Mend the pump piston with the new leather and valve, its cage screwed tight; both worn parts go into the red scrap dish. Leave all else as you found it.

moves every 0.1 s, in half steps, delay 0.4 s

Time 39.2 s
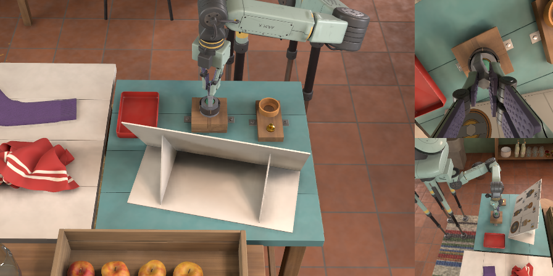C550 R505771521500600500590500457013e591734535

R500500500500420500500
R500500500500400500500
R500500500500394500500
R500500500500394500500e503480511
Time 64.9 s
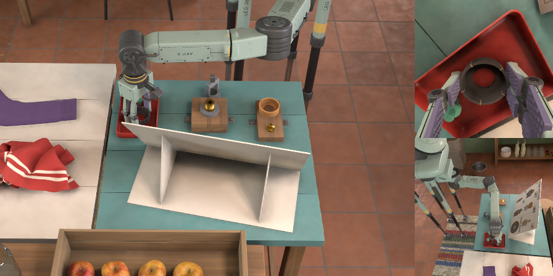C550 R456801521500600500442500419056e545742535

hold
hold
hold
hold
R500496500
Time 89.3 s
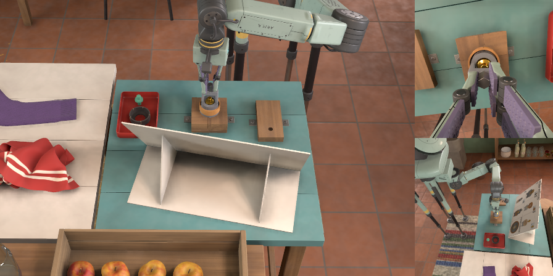C550 R505771521500600500410500543013e591735535

R498500499500606500500e501494502
R500500500500606500500
R500500500500608500500e502500501
R500500500500606500500
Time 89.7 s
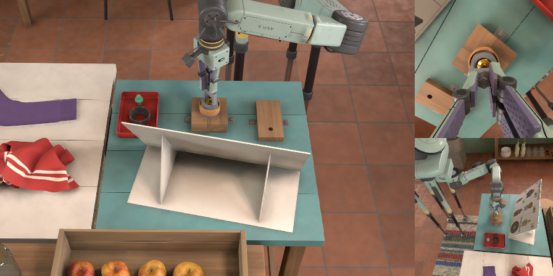C550 R505771521500600500465500594013e591736535

R499500502500608500500e501494502
R499500502500606500500e501494502
R499500502500608500500
R500500500500608500500e500500500
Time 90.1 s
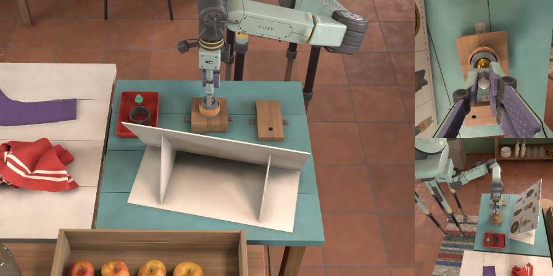C550 R505771521500600500533500595013e591736534

R500500500502606501500e500498500
R499500502500608500500e501494502
R499500502500606500500e499496502
R500500500500598500500
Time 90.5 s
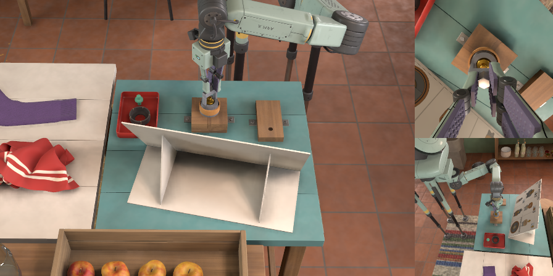C550 R505771521500600500589500545013e591736535

R500500500500564500500
hold
hold
hold
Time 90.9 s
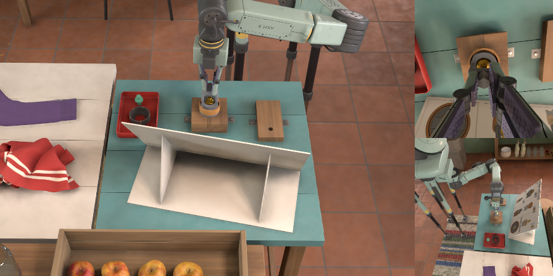C550 R505771521500600500596500472013e591736535

R502502501500500500510
R502500501500500500509
R500500500
hold
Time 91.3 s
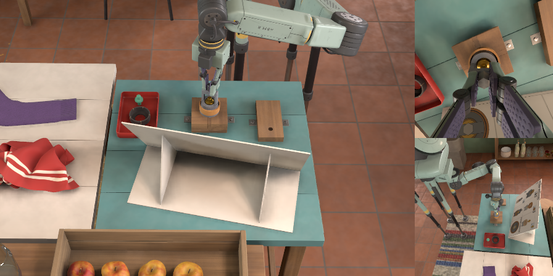C550 R505771521500600500592500461013e591737534

R500500500500476500500
R500500500500436500500
R500500500500406500500
R500500500500396500500
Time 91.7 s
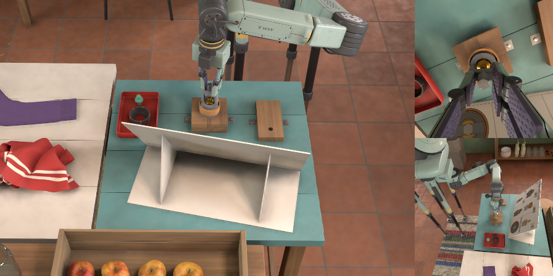C550 R505771521500600500592500462022e591737534

R500500500500398500500
R500500500500396500500
R500500500500394500500e505474512
R500498500499394502500e503490505
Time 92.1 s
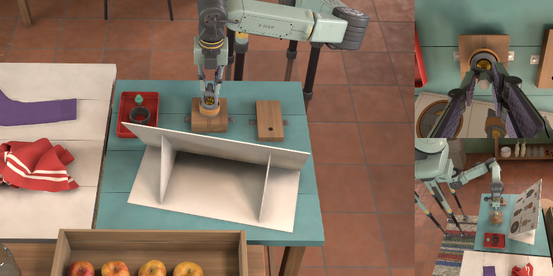C550 R505771521500600500598500518022e592732536

R500500500500394500500e502500501
R500500500500396500500e501506498
R500500500500396500500
R500500500500394500500e502500501
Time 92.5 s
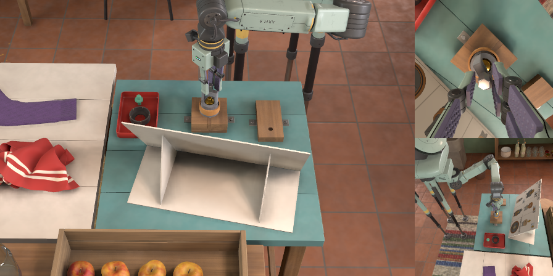C550 R505771521500600500551500586022e592727538

R500500500500394500500
R500500500500396500500e501506498
R502498501500396500500e502500501
R500500500499394502500e502512494
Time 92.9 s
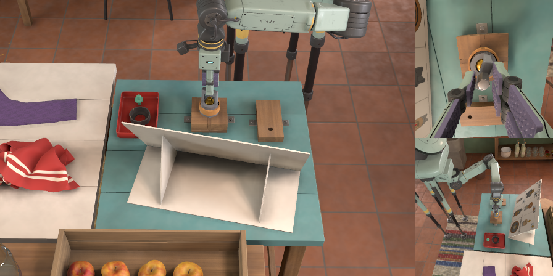C550 R505771521500600500478500598022e592726539

R500500500500394500500e500500500
R500502500500396500500e499496502
R500500500500396500500e500498500
R500498500500396500500e501502498
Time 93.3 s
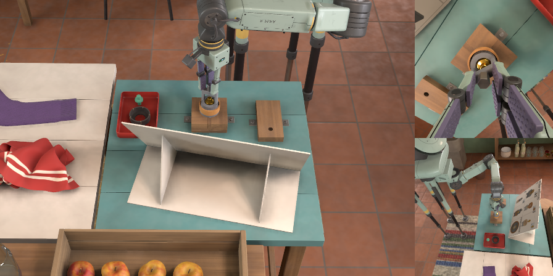C550 R505771521500600500422500563022e592727539

R500500500500398500500e499504498
R500500500500396500500
R500500500500420500500e499496502
R500500500500458500500
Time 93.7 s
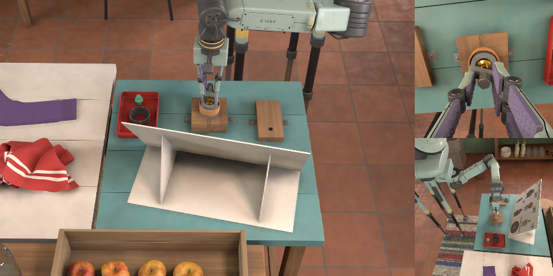C550 R505771521500600500400500492022e592727539

hold
R500500500500498500500
hold
hold
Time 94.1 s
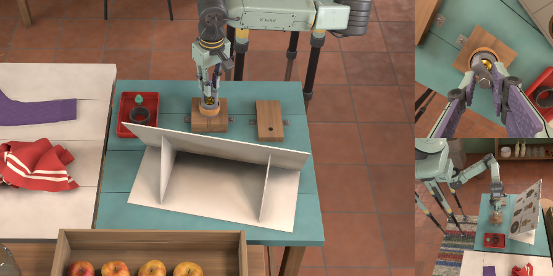C550 R505771521500600500420500440022e592727539

R500500500500502500486
hold
R500500500500500500500
hold
hold
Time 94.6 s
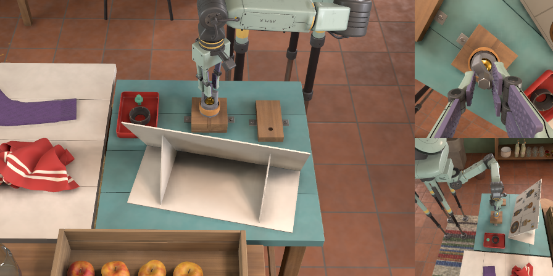C550 R505771521500600500420500440022e592726539

hold
hold
hold
R500500500500524500500
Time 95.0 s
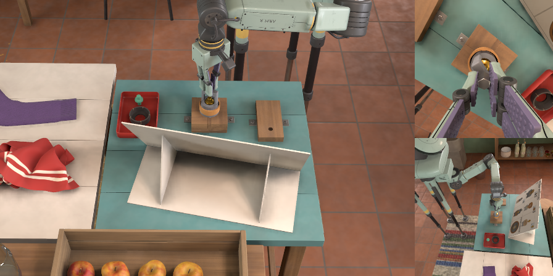C550 R505771521500600500420500440013e592726539

R500500500500564500492
R500500500500594500500
R500500500500608500500
R500500500500610500500e492540483
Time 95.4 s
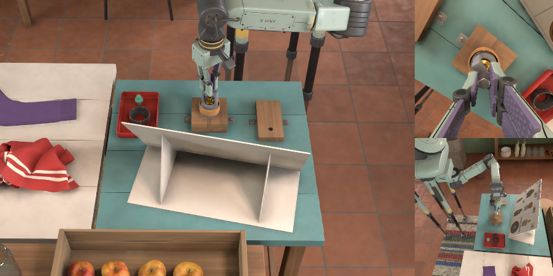C550 R505771521500600500419500441013e592727539

R500500500500608500500
R500500500500608500500e499510496
R500500500500606500500
R500500500500610500500e500500500
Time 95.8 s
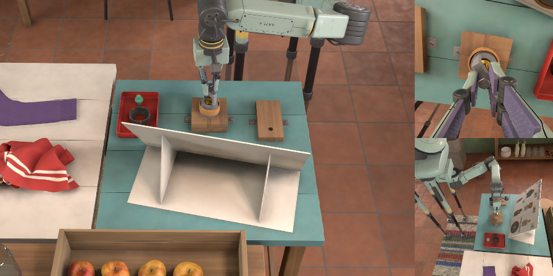C550 R505771521500600500401500514013e591734535

R500500500500610500500e499496502
R500500500500608500500
R500500500500606500500e499494502
R500500500501606498500
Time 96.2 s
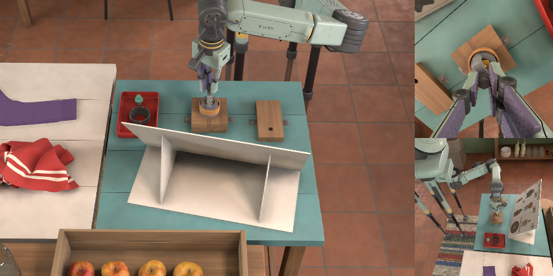C550 R505771521500600500440500580013e591736534

R500500500500608500500e501492502
R500500500500608500500e499494502
R500500500500608500500
R500500500500608500500e500502500
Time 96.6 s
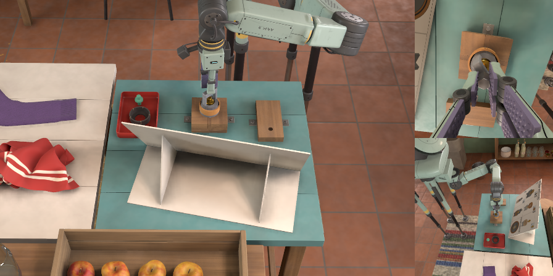C550 R505772521500600500514500599013e591736535

R500500500500610500500
R500500500500608500500e501494502
R500500500500608500500e501494502
R500500500500608500500
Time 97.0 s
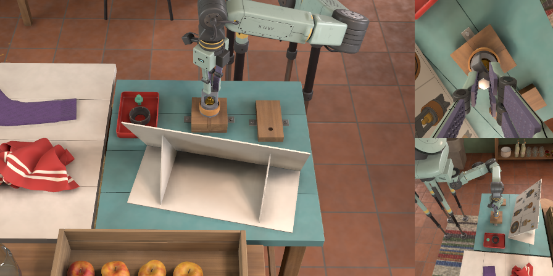C550 R505772521500600500580500559013e591736535

R500500500500606500500e500500500
R500500500500608500500
R500500500500608500500e500500500
R500500500500584500500e503488505
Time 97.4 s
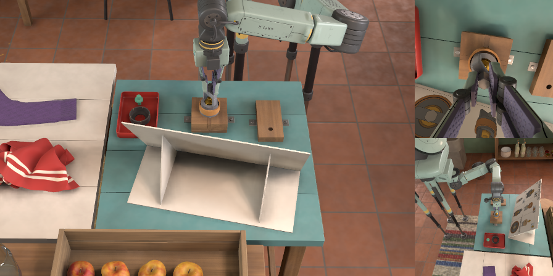C550 R505772521500600500600500496013e591736534

R500500500500542500500
hold
hold
R500500500500500500510
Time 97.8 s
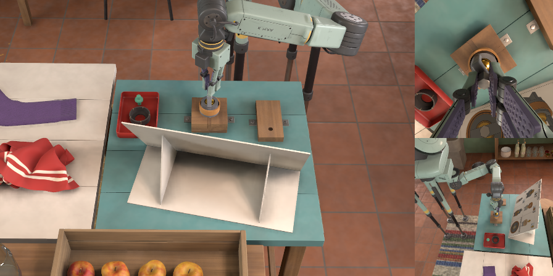C550 R505772521500600500564500423013e591735535

R500500500500500500509
hold
hold
R502500501500492500500
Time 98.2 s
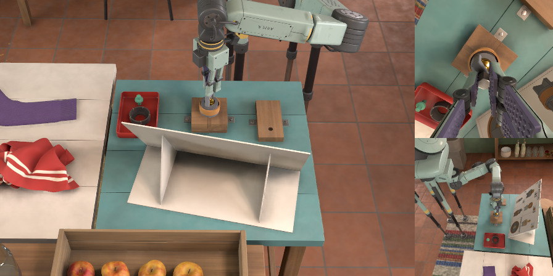C550 R505772521500600500560500420014e591735535

R502500501500456500500
R500500500500416500500
R498498499500394500500
R500498500500390500500
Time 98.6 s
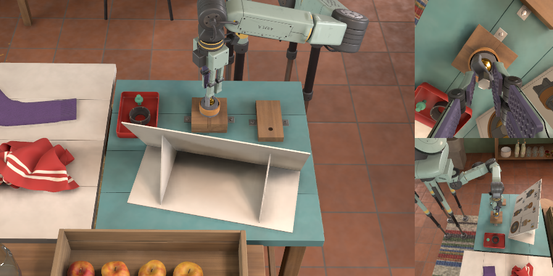C550 R505772521500600500561500421022e591735535

R500500500500392500500e505476512
R500500500500388500500e502486507
R500500500500388500500e502500501
R500500500500390500500e502500501
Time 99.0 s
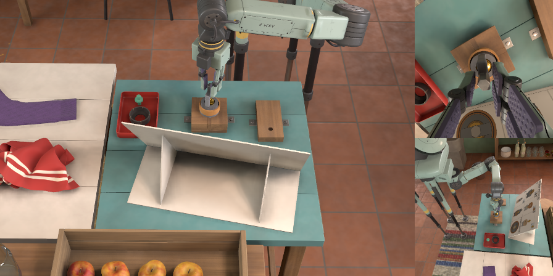C550 R505772521500600500595500469022e592729538

R500500500500390500500e501494502
R500500500500390500500e502498501
R500500500500390500500e502498501
R500500500500388500500e501504498
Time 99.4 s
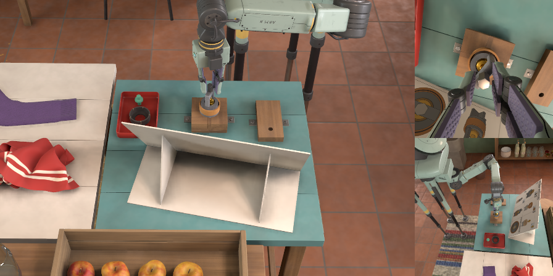C550 R505772521500600500588500547022e592727538

R500500500500388500500e499498502
R500500500500388500500e500502500
R500500500500388500500e500500500
R500500500500390500500e499504498
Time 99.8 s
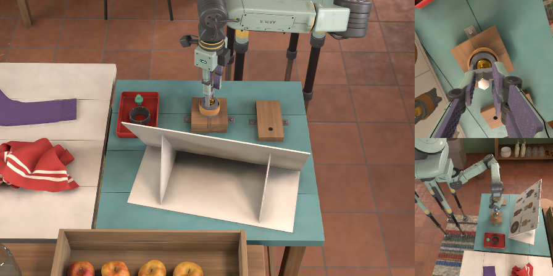C550 R505772521500600500528500596022e592727539

R500500500500388500500e500500500
R500500500500390500500e499504498
R500500500500390500500e500498500
R500500500500390500500e499504498
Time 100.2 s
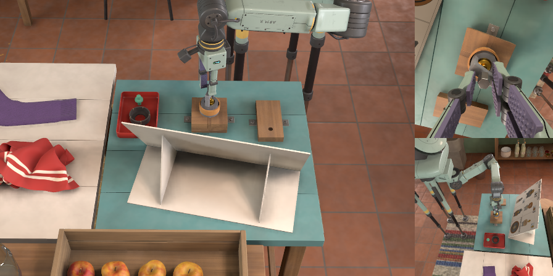C550 R505772521500600500449500586022e592727539

R500500500500388500500
R500500500500390500500e500500500
R500498500500390500500e499498502
R500500500500390500500e499506498
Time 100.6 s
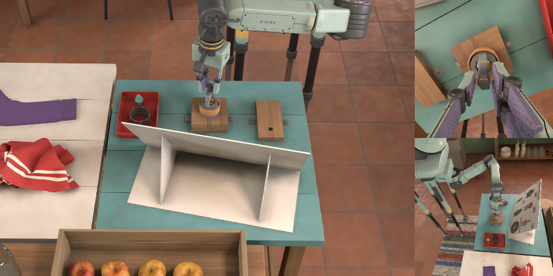C550 R505772521500600500401500513022e592727538

R500500500500388500500e499496502
R499500502500396500500
R500500500500434500500
R500500500500476500500
